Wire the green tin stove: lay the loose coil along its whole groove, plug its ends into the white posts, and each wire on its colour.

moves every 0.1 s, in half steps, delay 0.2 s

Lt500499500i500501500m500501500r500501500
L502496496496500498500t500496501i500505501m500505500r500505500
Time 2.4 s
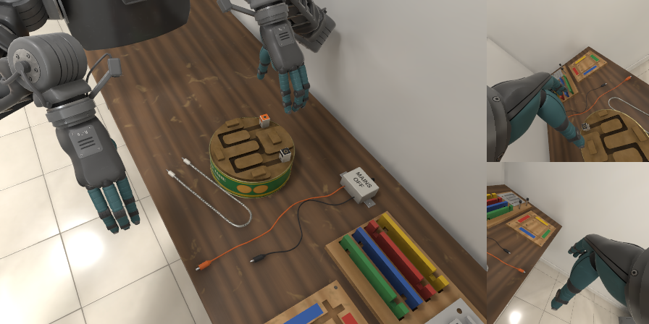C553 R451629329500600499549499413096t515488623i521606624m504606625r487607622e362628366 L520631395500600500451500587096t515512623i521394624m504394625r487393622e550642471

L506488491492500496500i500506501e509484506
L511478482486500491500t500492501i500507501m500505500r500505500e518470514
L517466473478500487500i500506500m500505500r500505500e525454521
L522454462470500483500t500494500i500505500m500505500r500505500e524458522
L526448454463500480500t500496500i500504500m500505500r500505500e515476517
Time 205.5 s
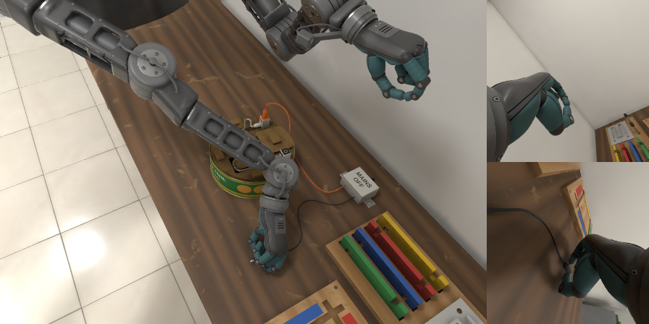C553 R512708332446580475543500410013t518527606i517567608m506543574r490540566e453629405 L570603358546576454455565562000t518461604i520447607m506456564r490458557e534643462

Lt502488493i503511493m500500497r500499497
Lt501493496i502507496
Re500494493 Lt500498498i501502498m500500497r500499498
Lt500503501i500497501m500499497r500499498
Lm500499500r500499500
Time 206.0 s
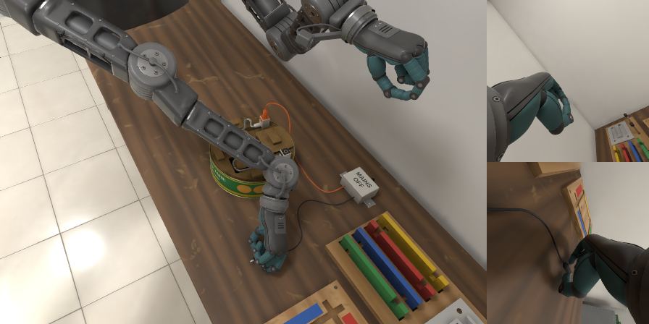C553 R512708332446580474543500410013t518527606i517567608m506543574r490540566e453629405 L570603358546576454455565562000t517459604i519449606m506456563r490457556e534643462

R503504498500500497500e477520469 Lm500500503r500501502
R502504499502500493500e447552435 Lt501496498i501504498m500501505r500502504
R495502496506500488500e430560425 Lt502487493i503512492
R495498494508502484500 Lt503481488i504517487m500500501r500500501
R499504498507500485500e460520460 Lt502486491i503513491m500500497r500499498
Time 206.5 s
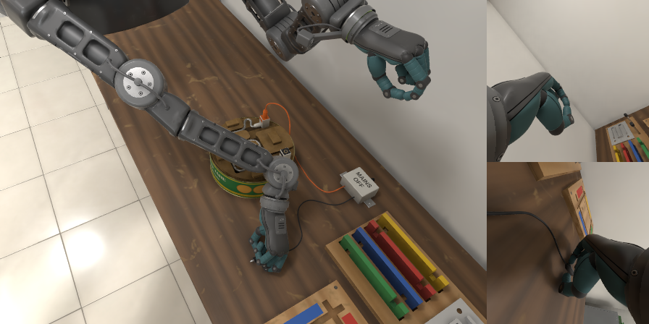C553 R512708332448582476543500410013t518527606i517567608m506543574r490540566e449633398 L570603358546576454455565562000t518460604i520449606m506456565r490458558e534643462

R503510500504500489500 Lt502490494i503509494
R500512500504500495500 Lt501495497i502505497m500500497r500499498
R500512503i500500501 Lt501500500i501500500m500499497r500499498
R500512503 Lt500503501i500498501m500499498r500499498
Rt500501501 Li498497501m500500502r500501501
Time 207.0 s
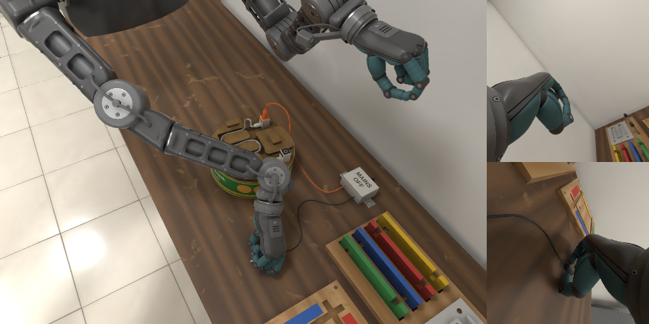C553 R512709331456588479542500409012t517527606i518565606m506543574r490540566e439639389 L570603358546576454455565562000t518459604i521449606m506456562r490457556e534643462

Lt500501500i499499500m500501505r500502503
Ri499502503 Lt501492496i501508495m500501505r500502504
Rt501502501i500500502 Lt502484490i503515489
Rt501505501i500497502 Lt503483489i503516489m500499499r500499499
Ri500496501 Lt502488493i502511493m500500497r500499497
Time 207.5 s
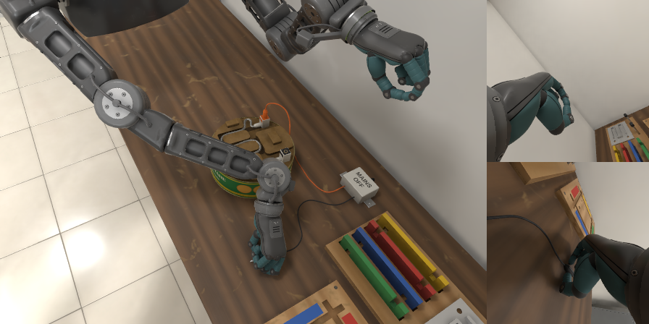C553 R512709331457588479542499409010t516529606i518564607m506543574r490540566e439639389 L570603357546576454455565562000t518459604i521449605m506456566r490458559e534643462

Lt502493496i502507496m500500497
Rt501502500i501496501 Lt501498498i501502498m500500497r500499498
Rt501502500 Lt501503501i501497501m500499497r500499498
Rt501497500i500496501 Li500497501m500499500r500499500
Ri500496501 Li500498501m500500503r500501502
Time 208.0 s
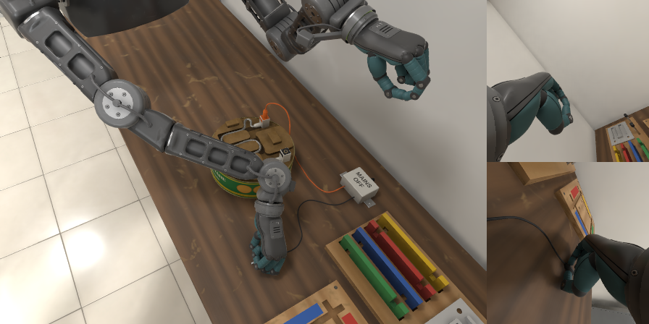C553 R513709331457588479542499409004t517533606i518561607m506543574r490540566e439638389 L570603357546576454455565562000t517460604i520449606m507456562r490457555e534643462

Ri500496501 Lt501496498i501504498m500501505r500502504
Ri500496501 Lt502487493i503512492
Rt500501500i500499500 Lt503481488i504517487m500500501r500500501
Rt500504499i500498499m500500498r500500498 Lt502486491i503513491m500500497r500499498
Rt501505499i501497499m500500497r500500497 Lt502491494i503509494
